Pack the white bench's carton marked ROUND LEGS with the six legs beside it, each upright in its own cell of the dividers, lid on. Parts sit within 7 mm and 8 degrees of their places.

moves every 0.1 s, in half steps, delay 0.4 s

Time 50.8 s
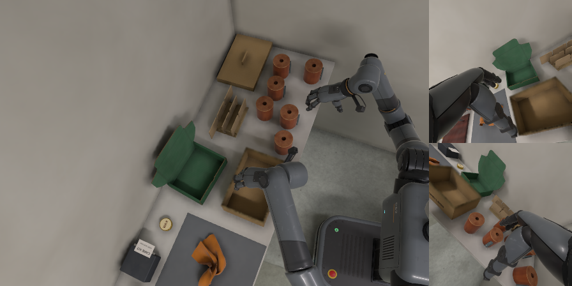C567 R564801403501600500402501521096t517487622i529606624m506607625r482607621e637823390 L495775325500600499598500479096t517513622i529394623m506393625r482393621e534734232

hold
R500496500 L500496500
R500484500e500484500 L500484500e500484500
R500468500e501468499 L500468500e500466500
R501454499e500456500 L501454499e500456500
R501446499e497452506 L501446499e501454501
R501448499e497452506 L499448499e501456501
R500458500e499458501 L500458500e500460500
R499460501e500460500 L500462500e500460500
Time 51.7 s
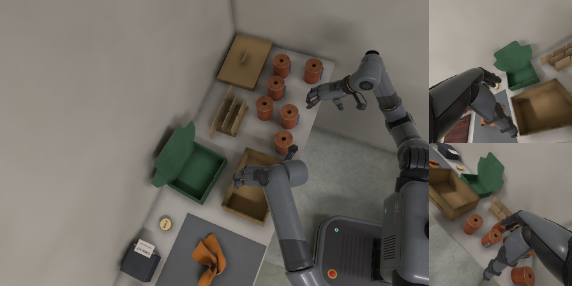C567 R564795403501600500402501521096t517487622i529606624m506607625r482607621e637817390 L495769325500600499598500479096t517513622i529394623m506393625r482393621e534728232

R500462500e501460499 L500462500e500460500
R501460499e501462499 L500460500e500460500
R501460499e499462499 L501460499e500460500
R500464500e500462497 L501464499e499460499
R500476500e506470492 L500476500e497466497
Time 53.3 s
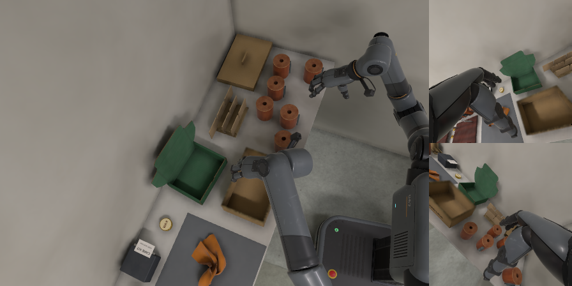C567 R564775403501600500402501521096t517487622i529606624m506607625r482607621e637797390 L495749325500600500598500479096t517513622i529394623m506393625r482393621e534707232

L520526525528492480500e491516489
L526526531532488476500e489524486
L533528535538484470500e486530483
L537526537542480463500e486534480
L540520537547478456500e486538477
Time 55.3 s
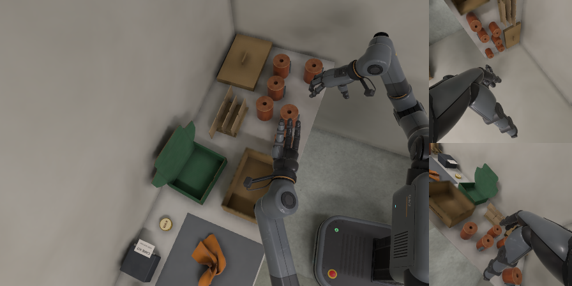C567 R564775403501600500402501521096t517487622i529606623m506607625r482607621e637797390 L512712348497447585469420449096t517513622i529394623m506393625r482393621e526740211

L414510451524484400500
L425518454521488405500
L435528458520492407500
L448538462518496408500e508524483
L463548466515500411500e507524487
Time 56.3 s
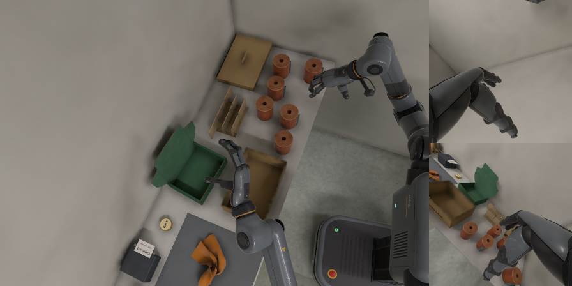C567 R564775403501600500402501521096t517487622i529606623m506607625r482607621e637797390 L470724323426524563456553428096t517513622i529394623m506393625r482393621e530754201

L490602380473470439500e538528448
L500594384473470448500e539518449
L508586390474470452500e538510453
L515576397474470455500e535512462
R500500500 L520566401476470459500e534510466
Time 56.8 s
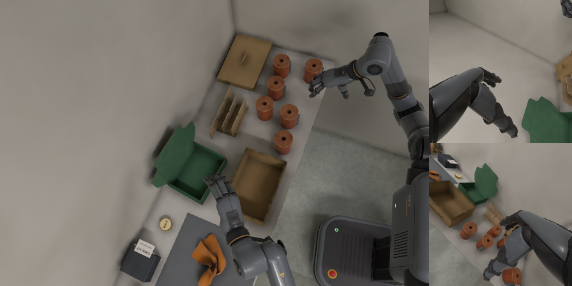C567 R564775403501600500402501521096t517487622i529606623m506607625r482607621e637797390 L468751300453575547513559420096t517513622i529394623m506393625r482393621e538762189

L521556408479470465500e531504469
L524548417479474470500e528500472
L525540426480476475500e525500477
L524532439483478477500e521498482
L521524448484482482500e517498486
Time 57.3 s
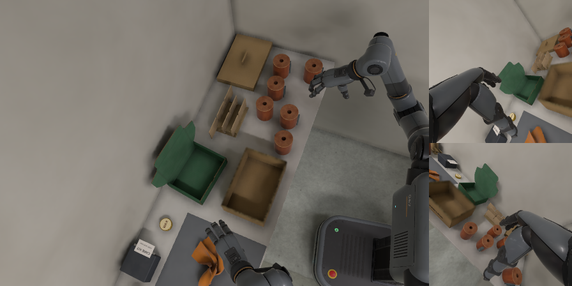C567 R564775403501600500402501521096t517487622i529606624m506607625r482607621e637797390 L474774269482597517557525422096t517513622i529394623m506393625r482393621e548766178

L518518459489486486500e514500489
L514512469491490489500e510496490
L508510480493494493500e506498494
L504504490
L501500499499498499500
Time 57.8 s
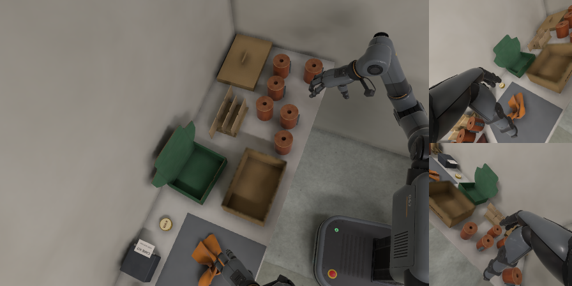C567 R564775403501600500402501521096t517487622i529606623m506607625r482607621e637797390 L480781254497600503572505430096t517513622i529394623m506393625r482393621e554766172

L500500500
hold
hold
hold
R496498496501496501500
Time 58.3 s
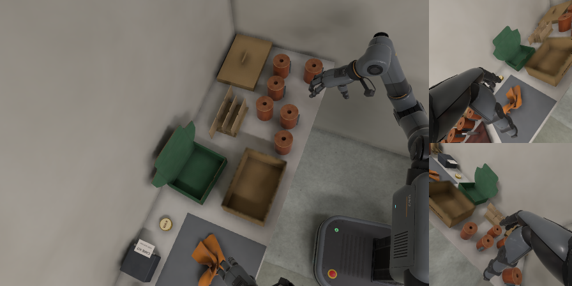C567 R564775403501600500402501521096t517487622i529606623m506607625r482607621e637797390 L481782251500600500574500433096t517513622i529394623m506393625r482393621e555765172

R489498492501488504500
R479496484503480508500e499498501
R469492475506472511500e499496504
R462490465506464514500e494498503
R455486455506456520500e492500503
R448480445504450527500e492500503
R445476437504446533500e492500503
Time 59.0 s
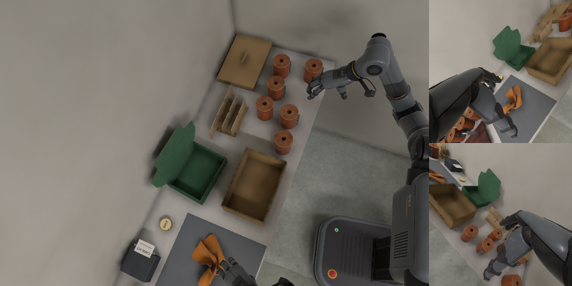C567 R559774400495600503400495507096t517487622i529606623m506607625r482607621e636796390 L481782251500600500574500433096t517513622i529394623m506393625r482393621e555765172

R442470428503444540500e489498503
R443462421500444545500e487500501
R445452417496444550500e486498503
R447444417492448554500e486496503
R449436424485456558500e486498503
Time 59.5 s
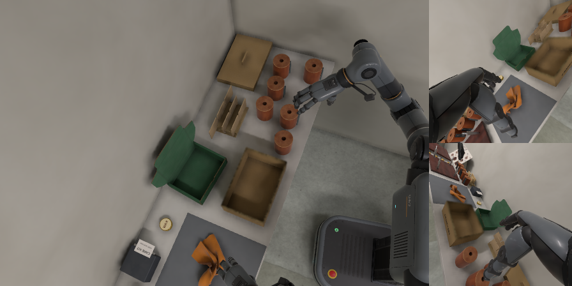C567 R546769386473596500410474465096t517487622i529606623m506607625r482607621e634796392 L481782251500600500574500433096t517513622i529394623m506393625r482393621e555765172

R449432435478466559500e486500503
R448430451473478558500e484500501
R442434470469490554500e484498501
R435444495463504545500e487498501
R431458519456516530500e490498501
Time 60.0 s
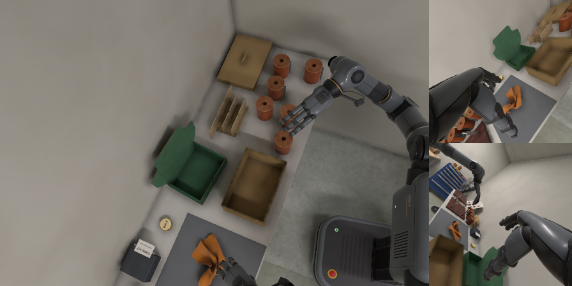C567 R530754364436572473456437436096t517487622i529606623m506607625r482607621e630794393 L481782251500600500574500433096t517513622i529394623m506393625r482393621e555765172

R438468540446524511500e497496503
R452476557435524495500e508494503
R472480565422518479500e518492504
R489484565414510468500e525490506
R495492562409504463500e530488507
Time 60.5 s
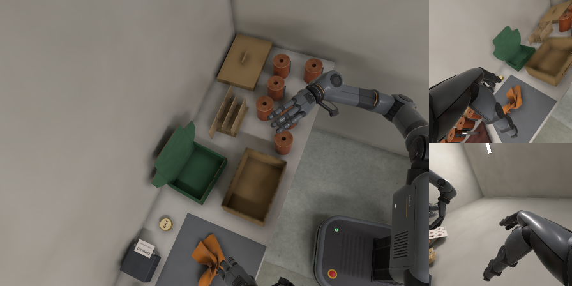C567 R511736362414528458485406468096t517487622i529606623m506607625r482607621e627792395 L481782251500600500574500433096t517513622i529394623m506393625r482393621e555765172

R490504550412502461500
R475522528428504459500e507486507
R455530497459508459500e475488509
R440530458500506460500e442486513
R440526432531500466500e428482513
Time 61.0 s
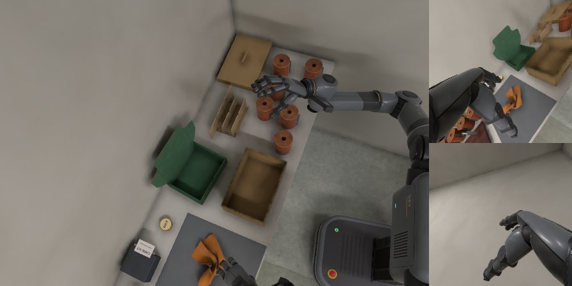C567 R506733377416518449461415536096t517487622i529606623m506607625r482607621e633788397 L481782251500600500574500433096t517513622i529394623m506393625r482393621e555765172

R450528425547494467500e426476512
R464540434551490466500e436470510
R477558449552486462500e448468510
R491572469551484457500e459466510
R503580483549482456500e470466510
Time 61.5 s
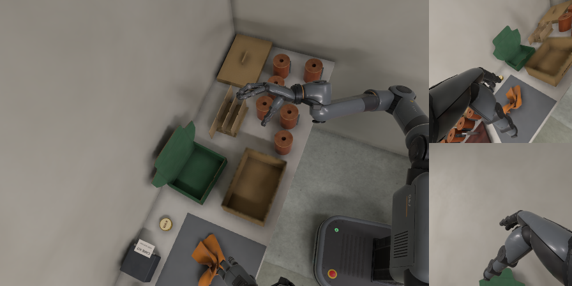C567 R493742370423541451437438547096t517487622i529606623m506607625r482607621e619784400 L481782251500600500574500433096t517513622i529394623m506393625r482393621e555765172

R516580493544480456500e477468509
R524576499541478456500e483470509
R531566503537478460500e484472507
R534554506531476466500e489474506
R534544506525476469500e490480504
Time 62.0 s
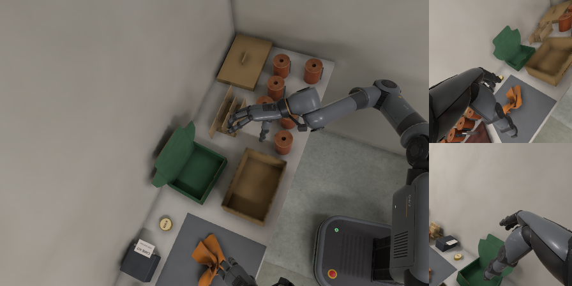C567 R492765361458587473409458505096t517487622i529606623m506607625r482607621e609775402 L481782251500600500574500433096t517513622i529394623m506393625r482393621e555765172

R531532506521480473500
R527524504516484479500
R520516503511486486500
R516512501507490490500
hold
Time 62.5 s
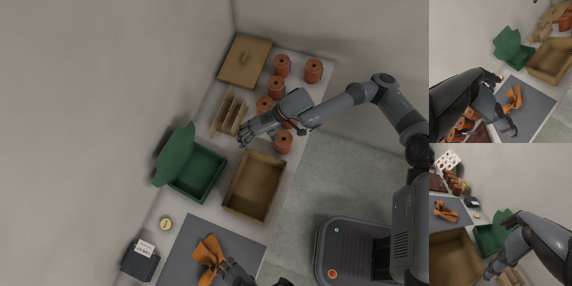C567 R501779363489599493403488479096t517487622i529606623m506607625r482607621e606769404 L481782251500600500574500433096t517513622i529394623m506393625r482393621e555765172

R503500500501498499500
hold
hold
hold
B498500495
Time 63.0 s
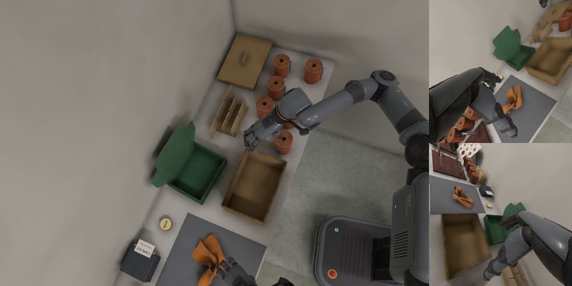C567 R506782363500600500405500470096t517487622i529606623m506607625r482607621e606767404 L481782251500600500574500433096t517513622i529394623m506393625r482393621e555765172

B494500486
B489500473
R506498503 B483501460
R507498504 L506496503 B479501449
R507498504 L506496506 B475501441
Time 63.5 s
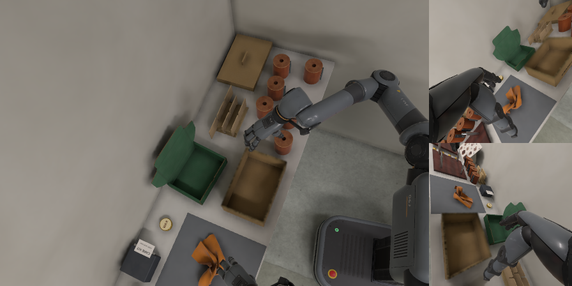C567 R508782365500600500404500471096t517487622i529606623m506607625r482607621e608767404 L481782253500600500573500432096t517513622i529394623m506393625r482393621e554765172

B472502436
R501500499500502500500 L500500500500502500500 B469502429
B467502425
R504498499 B467502423
B467503422
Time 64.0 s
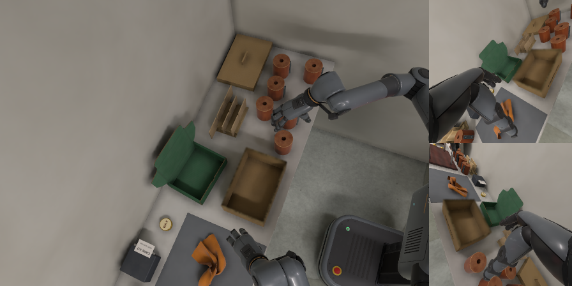C567 R539782384500600500401500490096t517487622i529606623m506607625r482607621e645767403 L491782279500600500559500419096t517513622i529394623m506393625r482393621e547765186

B467503423
B469502429
B471502436
B474502442
R496500499 L497500497 B478501450
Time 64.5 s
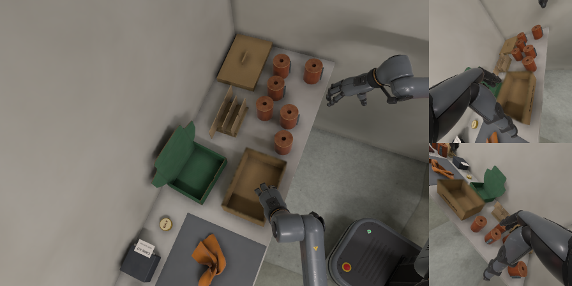C567 R596782400500600500403500523096t517487622i529606623m506607625r482607621e698767387 L518782316500600500529500404096t517513622i529394623m506393625r482393621e541765208

B482501461
B487501471
R494500500 L496502499 B492501481
B499501493
R493502501 L494502500500498500500 B509501499
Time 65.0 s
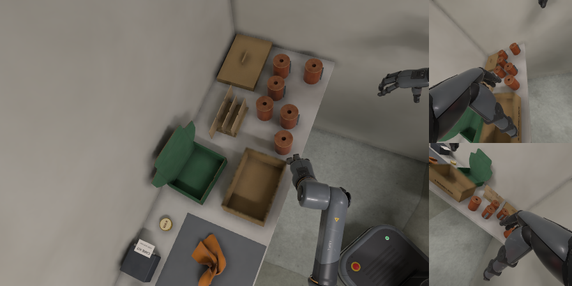C567 R630782400500600500408500540096t517487622i529606623m506607625r482607621e731767366 L538782332500600500512500401096t517513622i529394623m506393625r482393621e541765223

B520501500
B523501498
B516500496
hold
hold
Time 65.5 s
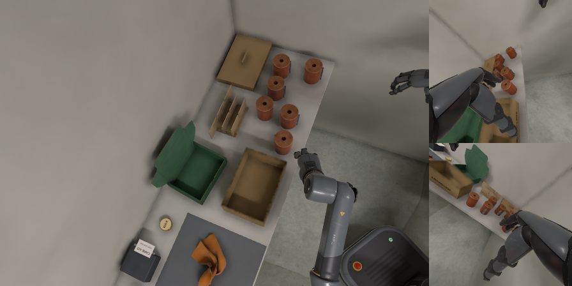C567 R632781402500600500409500542096t517487622i529606623m506607625r482607621e733767366 L538781335499600500510500400096t517513622i529394623m506393625r482393621e539765228

R511490486501498501500
hold
hold
hold
hold
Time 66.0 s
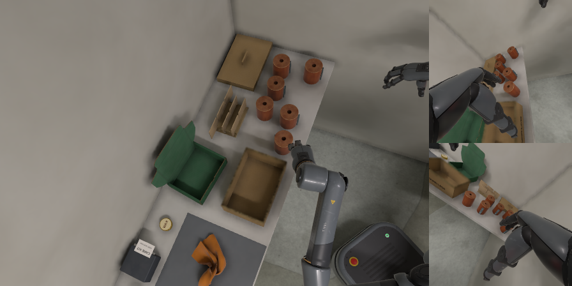C567 R632781406500600500409500542096t517487622i529606623m506607625r482607621e732767369 L537781341500600500509500400096t517513622i529394623m506393625r482393621e536765233

hold
hold
hold
B504500500
B513500500
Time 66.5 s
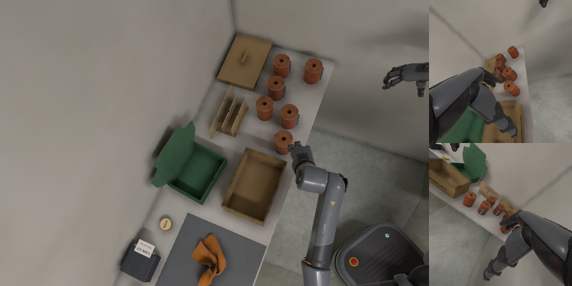C567 R630782407500600500409500542096t517487622i529606623m506607625r482607621e731767369 L536782341500600500509500400096t517513622i529394623m506393625r482393621e536765232

B526500499
B538500497
B548500496
B555500496
B560499497
